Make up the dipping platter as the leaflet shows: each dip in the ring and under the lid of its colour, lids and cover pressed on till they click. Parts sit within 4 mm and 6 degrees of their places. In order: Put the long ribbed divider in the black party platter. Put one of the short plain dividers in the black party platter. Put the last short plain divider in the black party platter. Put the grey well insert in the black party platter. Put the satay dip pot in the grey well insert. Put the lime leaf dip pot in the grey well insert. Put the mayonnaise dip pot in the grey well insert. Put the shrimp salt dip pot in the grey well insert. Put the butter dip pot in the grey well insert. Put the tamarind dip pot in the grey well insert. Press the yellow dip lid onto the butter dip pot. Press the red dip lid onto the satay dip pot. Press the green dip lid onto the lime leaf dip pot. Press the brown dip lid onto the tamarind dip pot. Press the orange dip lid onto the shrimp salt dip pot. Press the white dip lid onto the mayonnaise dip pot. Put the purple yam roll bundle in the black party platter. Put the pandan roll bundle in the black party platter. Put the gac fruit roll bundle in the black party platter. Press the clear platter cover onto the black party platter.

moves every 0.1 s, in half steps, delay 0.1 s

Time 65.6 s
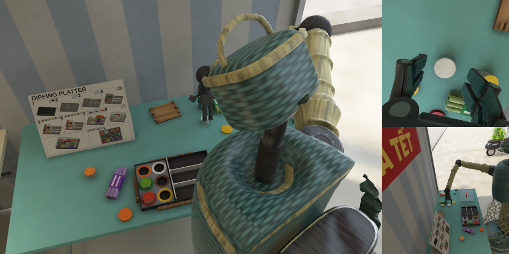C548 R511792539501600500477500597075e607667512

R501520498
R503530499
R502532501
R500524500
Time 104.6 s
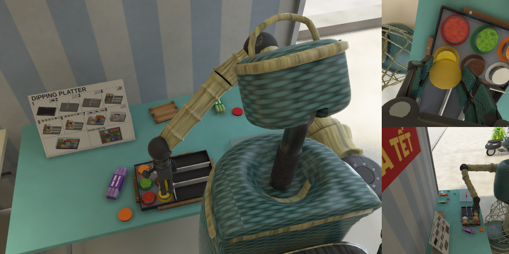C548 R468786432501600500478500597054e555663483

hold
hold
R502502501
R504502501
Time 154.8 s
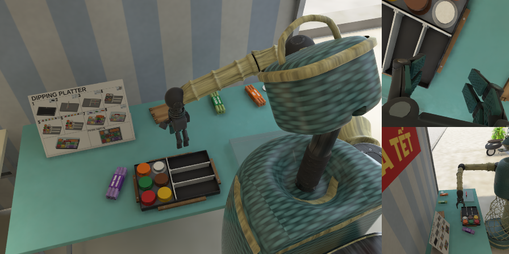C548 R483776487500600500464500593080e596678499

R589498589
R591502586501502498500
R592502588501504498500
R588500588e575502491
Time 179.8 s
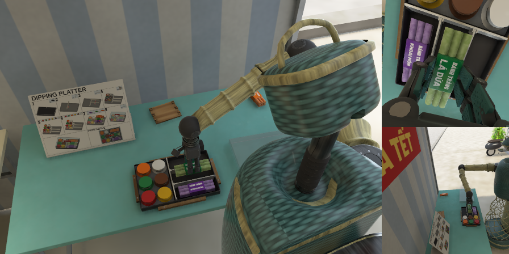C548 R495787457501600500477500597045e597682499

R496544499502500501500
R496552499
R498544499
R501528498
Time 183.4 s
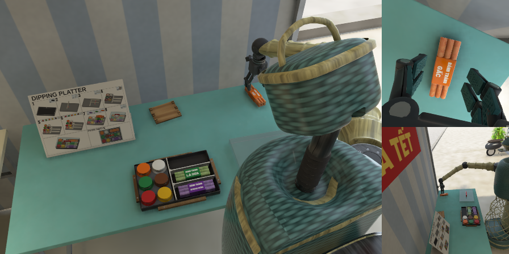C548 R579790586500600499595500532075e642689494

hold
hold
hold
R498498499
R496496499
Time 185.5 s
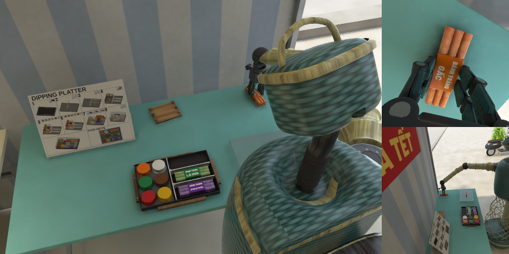C548 R580800582501600500592500538045e644693493

R498436499
R488404487500494500500
R476390469500488500500
R455402446498480499500
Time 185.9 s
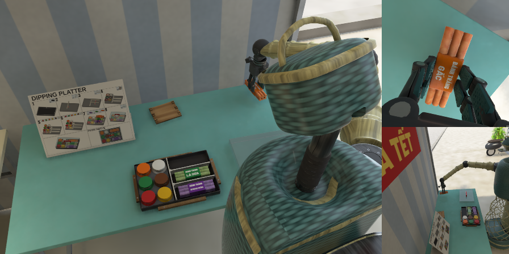C548 R577782579500600501591499542045e649683492

R438426424498472499500e520464493
R424456410498468499500
R421478402498466499500
R419490399498462499500
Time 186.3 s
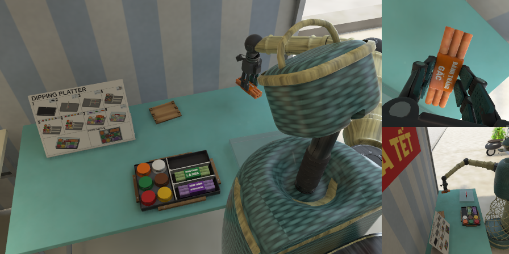C548 R564771564501600501581499559045e652677491

R418498399498462499500
R415498400497462501500e477496508
R415500400497462501500e472502510
R417502400498464499500
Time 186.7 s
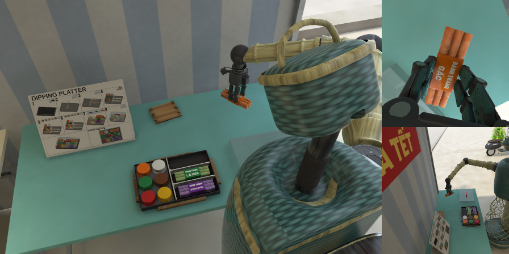C548 R545770540501600500558499582045e648674492

R415500400498464499500
R415500400498462499500
R417498400499462502500
R418498403499464502500e443504514
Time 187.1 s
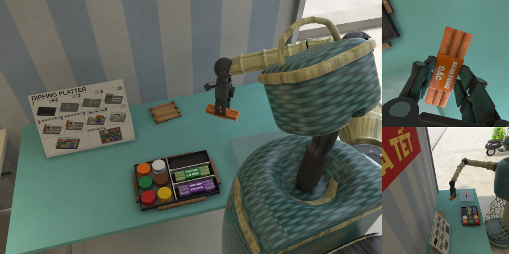C548 R528771521501600500536499593045e640673495

R420500404500464500500e437506514
R417500400498464499500
R417500400497464501500
R417504400499464502500
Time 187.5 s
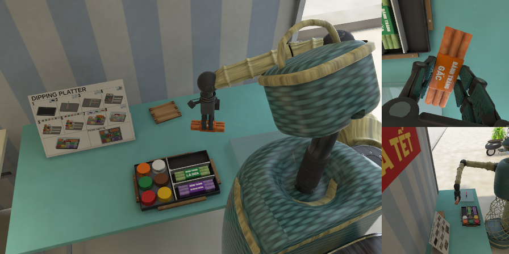C548 R508771497501600500506500600045e621673498

R420516404500464500500e413514508
R426538410500466500500
R436558423497470501500
R459564451499482502500
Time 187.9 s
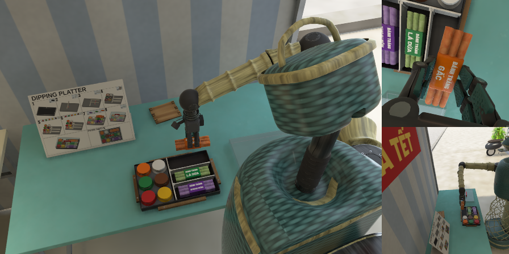C548 R494777479501600500483500599045e606675499

R484558476500492500500
R496536494
hold
hold
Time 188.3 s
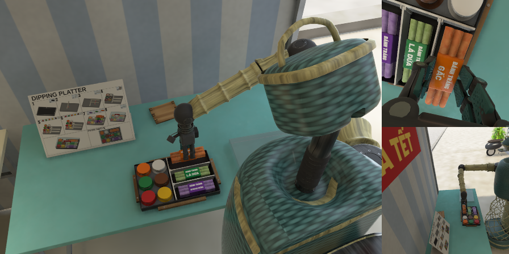C548 R490787474501600500477500597045e597682499

hold
hold
R502500501
R504500501
hold
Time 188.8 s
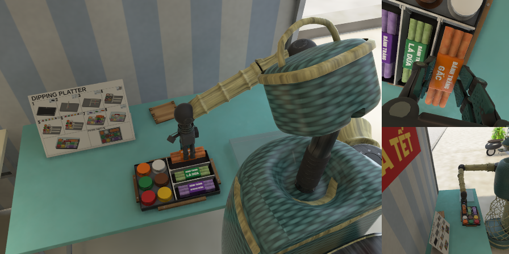C548 R490787475501600500477500597045e597682499

hold
hold
R500520500499500502500
R501542498e498532499
R501550498e498536499
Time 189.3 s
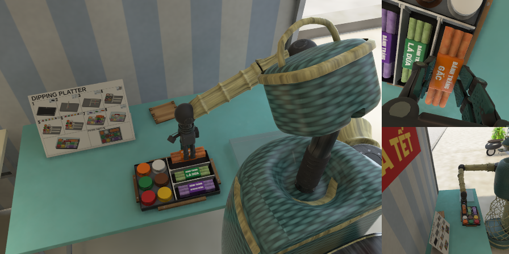C548 R490788475501600500477500597045e598683499

R498544499
R496526499
R498510499502500501510
R500502500502500501503
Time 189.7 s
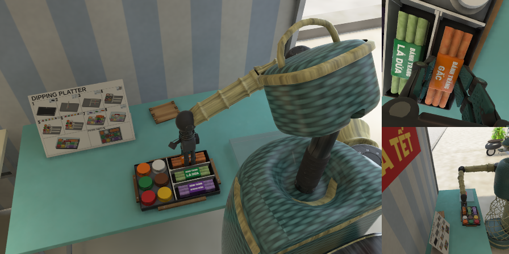C548 R490798474500600500477500597045e596689499

R501496498
R503472499
R509444499500500500512
R538426502
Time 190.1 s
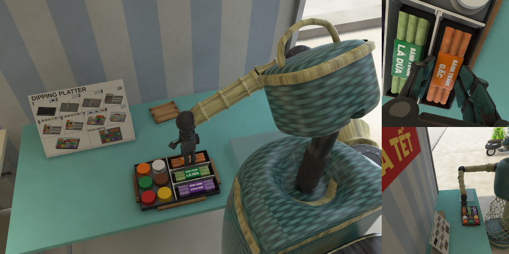C548 R491794475500600500477500597049e598685499

R569426504
R597444506498502499500e608466498
R613466508
R619484509
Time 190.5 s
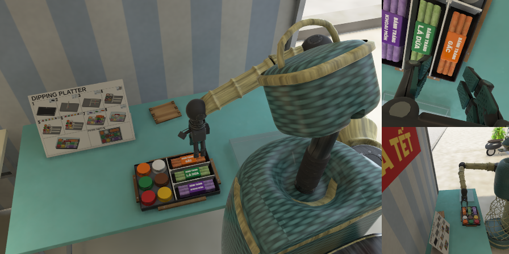C548 R507780475500600500478500597060e619677499

R622492507
R621498505501502498500e625498472
R620500507
R622500507498502499500
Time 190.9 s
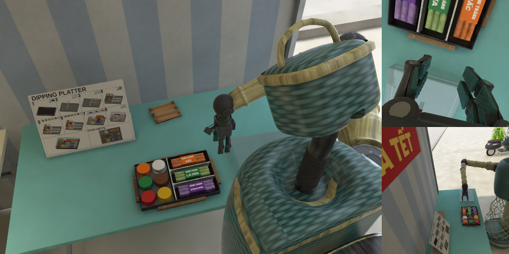C548 R530778477500600501478499598060e640675495

R621498509498502499500
R620498507499502497500e620500442
R618500506e618504435
R618502506501502498500e620508425
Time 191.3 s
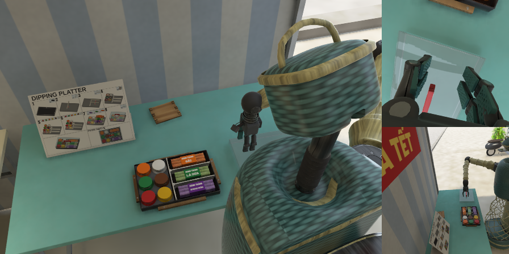C548 R560778479500600500480500598060e675675480

R611504507e606512424
R584514505
R549522502
R519516501499500497500
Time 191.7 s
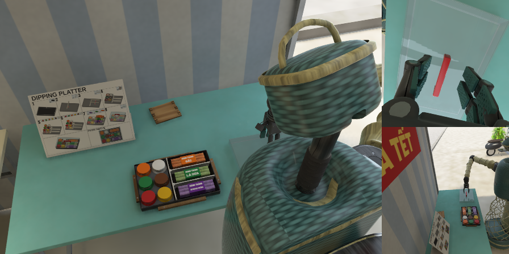C548 R581780480499600500480500598060e692677467

hold
hold
hold
hold
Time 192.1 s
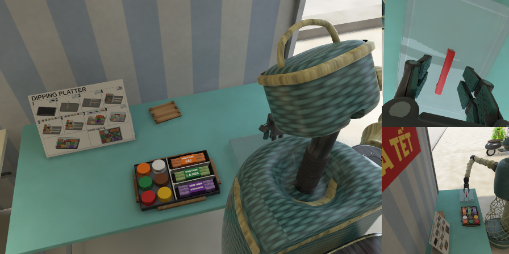C548 R582782480500600500480500598060e692677466

R497500501
R496500500
hold
hold
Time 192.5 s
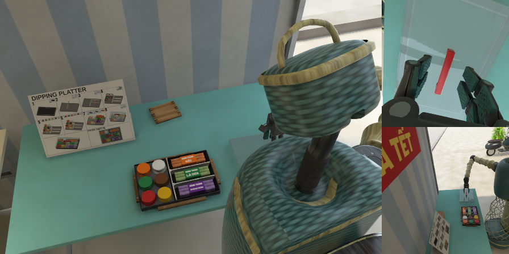C548 R582782480500600500480500598060e692677467

R498498499
hold
R500502500
R514518503
R523532507
R519540506
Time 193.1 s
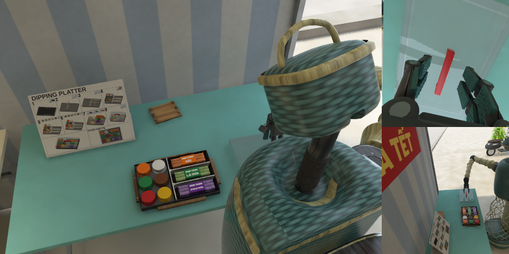C548 R583783481500600500480500598060e692678467

R510542502
R503528499
R498512499501502498460
R500502500503502499460
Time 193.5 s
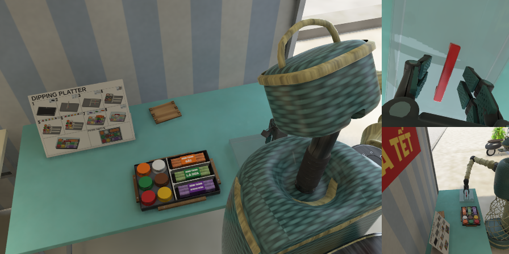C548 R586791481500600499480501598061e692680467

R500500500502500501460
R500500500500500500460
R498500499500500500478
hold
